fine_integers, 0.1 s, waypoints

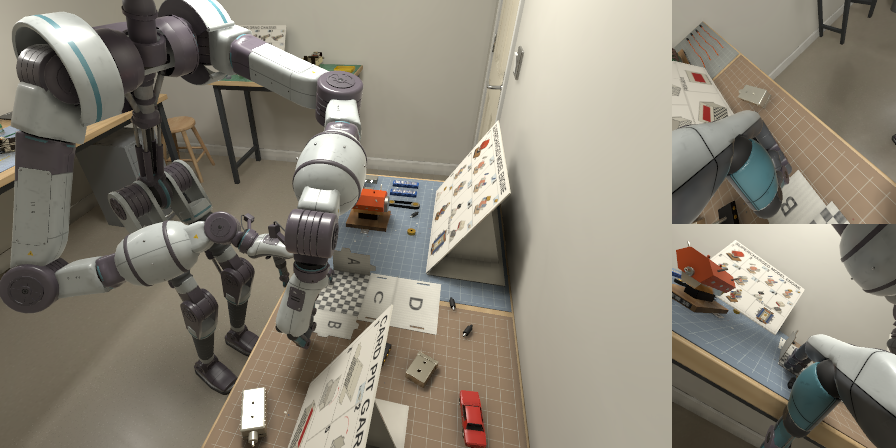R 541 -47 -14, 43 13 -89, 86 25 45, 119, tips 21 -14 152, 30 126 155, 6 129 155. L 672 -211 39, -4 42 -91, -6 90 42, 0, tips 30 -54 100, 26 -60 154, 8 -55 93. Base. Camera 1037 -635 702, -45 68 -58, 85 53 -4
54131,-4651,-1372,16866,22560,5370,11900,2148,-1398,15179,2985,12561,15476,573,12936,15452,67239,-21106,3938,1108,-30450,-6780,0,2979,-5435,9984,2588,-6020,15383,808,-5450,9313,0,0,0

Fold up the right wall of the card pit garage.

54041,-4780,-2091,16917,22864,5013,10554,2124,-1353,15192,2968,11222,15720,508,12795,15475,67395,-21017,2307,1250,-30473,-6768,0,3009,-5437,10057,2593,-5993,15339,807,-5433,9332,27,2,-2
